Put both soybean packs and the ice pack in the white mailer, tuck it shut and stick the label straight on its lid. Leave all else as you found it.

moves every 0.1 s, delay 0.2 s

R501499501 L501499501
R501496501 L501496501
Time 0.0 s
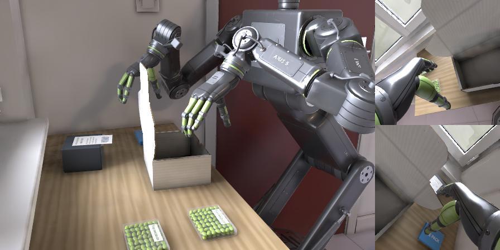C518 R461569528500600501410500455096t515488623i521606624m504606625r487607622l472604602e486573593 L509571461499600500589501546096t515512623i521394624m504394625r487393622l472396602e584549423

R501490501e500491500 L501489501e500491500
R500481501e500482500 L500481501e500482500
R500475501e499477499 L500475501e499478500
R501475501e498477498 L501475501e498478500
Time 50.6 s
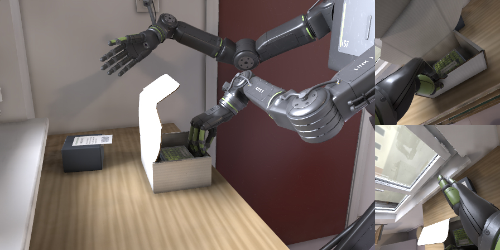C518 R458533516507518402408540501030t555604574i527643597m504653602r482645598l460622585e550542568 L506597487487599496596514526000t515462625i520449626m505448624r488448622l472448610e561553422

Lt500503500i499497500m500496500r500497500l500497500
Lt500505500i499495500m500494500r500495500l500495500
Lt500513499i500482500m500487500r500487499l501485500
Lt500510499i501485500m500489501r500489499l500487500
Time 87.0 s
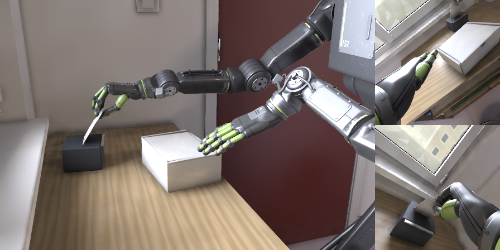C518 R434574510433573488428432488000t515543623i521554625m504555625r488550620l472551609e557560547 L529588455488598514599510513030t556396574i526356597m505347602r482355598l461377585e590558382

R546491483498494504500
R547498477499492502500
R548501475499491501500
R549501474499491501500
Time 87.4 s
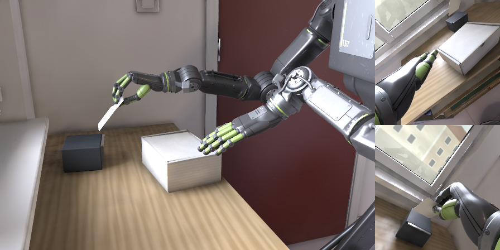C518 R452567505428567482435426485000t515543623i521554625m504555625r488550620l472551609e570570553 L530588455488598514599510513030t556396574i526356597m505347602r482355598l461377585e590558382

R549501474499492501500
R547502478499492501500
R545504485498493501500
R539505494499496501500
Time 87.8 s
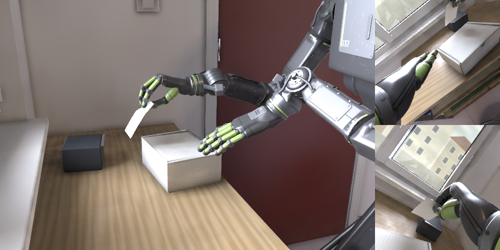C518 R473568493429565473438424478000t515543623i521554625m504555625r488550620l472551609e583577556 L530588455488598514599510513030t556396574i526356597m505347602r482355598l461377585e590558382

R527504501500498500500
R516503504
hold
hold
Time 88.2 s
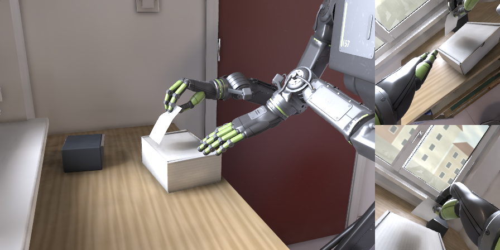C518 R488570491430564468440424475000t515543623i521554625m504555625r488550620l472551609e593579559 L530588455488598514599510513030t556396574i526356597m505347602r482355598l461377585e590558382

hold
R501499500
R502499500 L500499500500502500500
R503501501 L497500500500505500500
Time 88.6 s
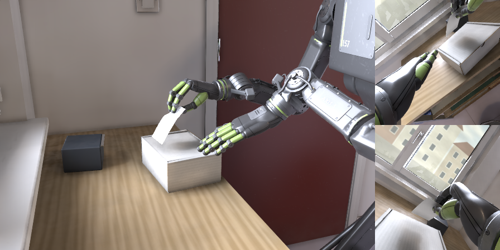C518 R489570491431565468440424475000t515543623i521554625m504555625r488550620l472551609e593579559 L529588455488598514599510513030t556396574i526356597m505347602r482355598l461377585e590558382

R503503502t501508497i499492497r500501500 L492501500499510501500
R504505503500499500500 L488502500498516502500
R505507503 L485503499497520502500
R504508503 L484503499497521502500
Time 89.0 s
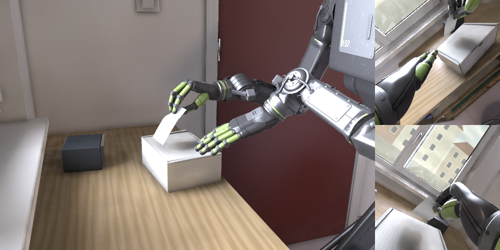C518 R489571492431565468440424475000t515543623i520554625m504555625r488551620l472551609e594580560 L527589455489598514599511501030t556396574i526356597m505347602r482355598l461377585e590555379

R504508502 L484503499497521502500
R505509502 L484503500497522502500
R506510503 L484503500497522502500
R509512504 L484503499497521502500
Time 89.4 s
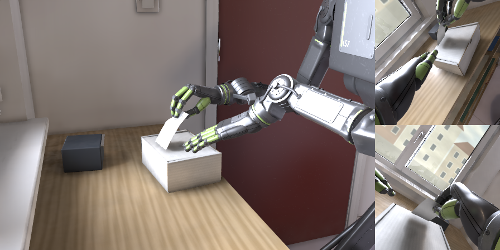C518 R491576493431565468440424475000t515543623i520553625m504555625r488551620l472551609e598580560 L519591455491599512594512468030t556396574i526356597m505347602r482355598l461377585e586548375

R510513505 L483503499497521502500
R509513505500500501500 L483502500498521502500
R508514503 L484502500498521502500
R506514502 L484503501497521502500
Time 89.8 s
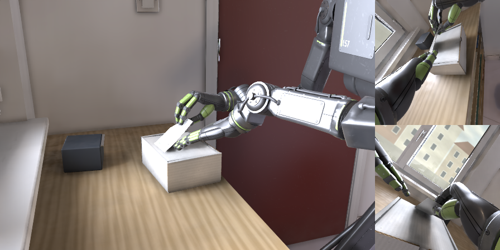C518 R494581495431565468441424475000t515543623i520553625m504555625r488551620l472551609e604582560 L512593454493599510578512439030t556396574i526356597m505347602r482355598l461377585e580541375

R504511503 L484503506497518502500
R503507502 L484504516498513502500e479497519
R502504501 L485506524499508501500
L487508528
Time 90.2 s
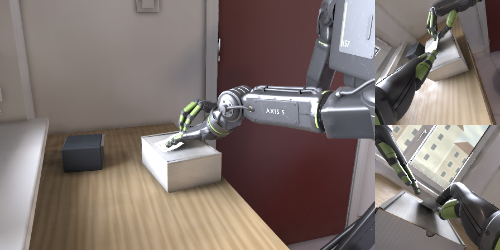C518 R497587496431564468441423475000t515543623i520553625m504555625r488551620l472551609e608582559 L504594456493599508557511419030t556396574i526356597m505347602r482355598l461377585e572538380

L490512525
L495517516
L498518507
L501516502i501501501
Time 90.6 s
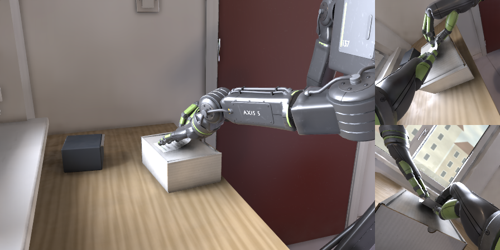C518 R497588496431564468441423475000t515543623i520553625m504555625r488551620l472551609e608582558 L498599467493599508553510416030t556396574i526356597m505347602r482355598l461377585e566541390

L503514501i502503503m499502502r501500500
Li502504505r500501501
Li502504505m499504505
L503508500i503505506
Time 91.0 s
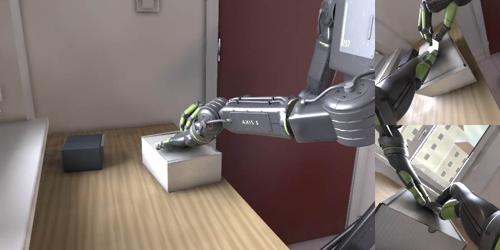C518 R497588496431564468441424474000t515542623i520553625m504555625r488551620l472551609e608582558 L497603468490599512553515417034t556396574i525353592m505343597r482353595l461377585e567544391

Lm498505506r500503503
Rt501504499i500495499m500499500 Li503506507m498506507r500503504
Rt500501500i500499500m500499500 Li503506507m498506508r500504504
Rt500498500i500502500m500502500r500502500l500502500 Li503506507m498506507
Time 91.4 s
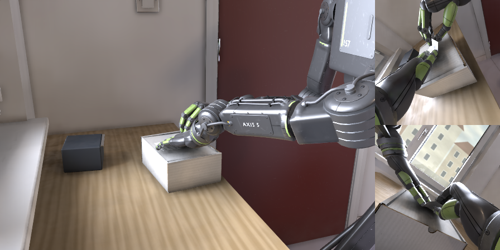C518 R497588496431564468441424474000t515542623i520553625m504555625r488551620l472551609e608582558 L497603469490599512553516417033t556396574i526353592m505343598r483354595l461377585e567544391

Rt500497500i500505500m500505500r500505500l500505500 Li503506507m498507508r500504504
Rt500494500i500508500m500507500r500509500l500512500 Li503507507m498508509
Rt501493499r500508501l500510500 Li503507508r500504504
Rt501494499m500503500r500506501l500507500 Lm497509509r500504505
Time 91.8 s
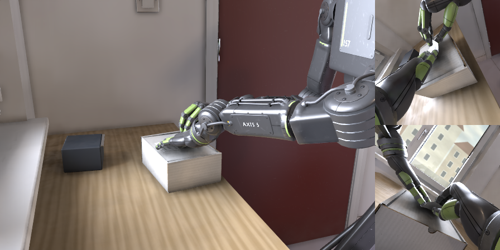C518 R497588495431564468441423474005t514537624i520556625m504558625r488555620l472555609e608582558 L497603469489599513553516417032t556396574i527355594m505344599r483355596l461377585e567544391

Rt501496499i501502500l500503500 Li502507508m497509509r500504505
Rt501498500 Lm497509509
Rt501500500 Li502507507r500503503
Rt501502500 Lm497509509
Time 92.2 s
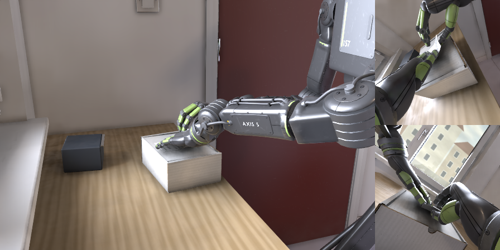C518 R497588495431564468441423475019t515528624i521562625m504562625r488562621l472564609e608582558 L497602469489599513553517417030t556396574i527356596m505346600r482356598l461377585e567544391

Rt501503500 Lm497509510
Rt501503500 Lr500502503
Rt501504500 Li502506507m497510510
Lr500502502
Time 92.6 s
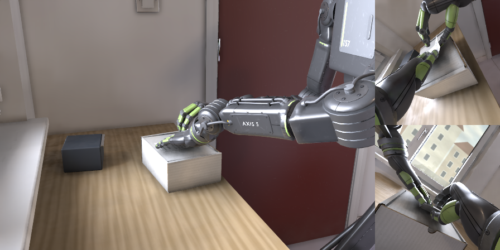C518 R497588496431564468441423475019t515528624i521562625m504562625r488562621l472564609e608582558 L497602469489599513553517417030t556396574i527357597m504346601r482356598l461377585e567544391

Rt501504500 Li502505506r500501502
R503499501
R507498503 Li502506506m498510510
R512497506t501503499 Li502507507m498510511r500501501
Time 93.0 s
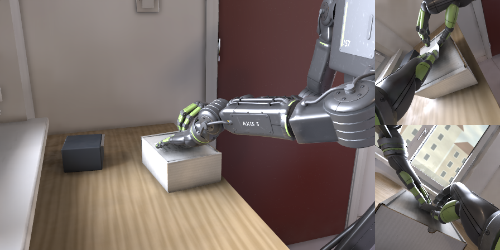C518 R497588496431564468441423475017t515530625i521562625m504562625r488562621l472564609e608582559 L497602469489599513553517417030t556396574i527357598m504346601r482356598l461377585e567544391

R519494509 Li502507506r500501500
R521492516 Li500505505r499500500
R513494526t499500500 Li499504504m496510511r500501501
R501493534 Lm496510510
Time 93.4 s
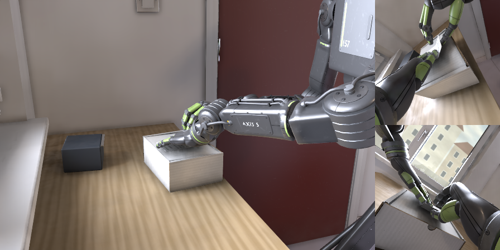C518 R503587498431564467441423475015t516533624i521562625m504562625r488562621l472565609e615582563 L497602470489599513552517416030t556396574i529358598m506346601r482355598l461377585e567544391

R491490542 Lm496511511
R488490542t500499500 Li499504505m496512511
R490492533 Lm496510511
R493495520 Lm496511511
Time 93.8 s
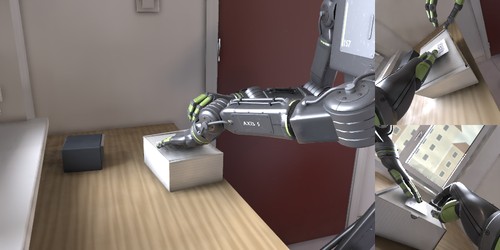C518 R503583515430564468441423474015t515532624i521562625m504562625r488562621l472565609e614575578 L497602470489599513552517416030t556396574i528357597m505346601r482355598l461377585e567544391

Li499503504
Li498504504m496512511
R500500499 Li498503503
Lm496512512r501502501
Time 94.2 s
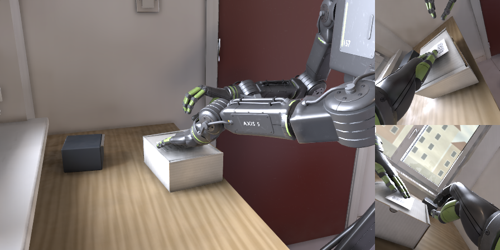C518 R500581522430564467441423475016t515531624i521562625m504562625r488562621l472565609e613572583 L497602470489599513552517416030t556396574i528357597m505345601r482355598l461377585e567544391

Li499504503
hold
R499501499 Li499504504m497513513r501500501
R498501499 Lr501500500
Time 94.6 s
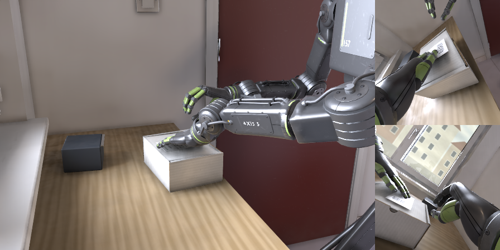C518 R500581522430564468441423475016t515531624i521562625m504562625r488562621l472565609e613572583 L497602470489599513552517416030t556396574i527357597m504346601r482356597l461377585e567544391

Lr501501501
Lm497514513r501502502
Li499505505r501502503
R500499500500500499500t500495500i500505500m500506500r500506500l500505500 L502509496m497514514r500502503
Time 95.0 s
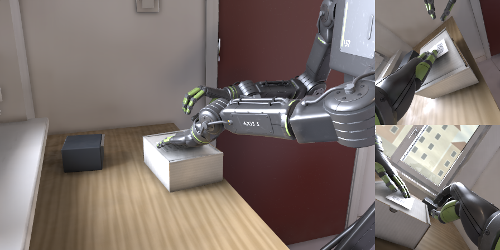C518 R500582522430564468441423475016t515531624i521562625m504562625r488562621l472565609e612572582 L497602470489599513552517416030t556396574i527357597m504346601r483356597l461377585e567544391

R498498503500500498500t500483500i500517500m500516500r500518500l501515500 L503504498499500498500
R494497507501501497500t500474500i500526501m500523501r500524501l499523500 L504498501504500501500i499505505r500500501
R490494514503502495500m500519501l500517500e483483522 L502501511507500503500r500499499
R486490520504502492500m500512500r500511500l501508499e475472531 L498508520507500504500i500498498m500511509r500499498
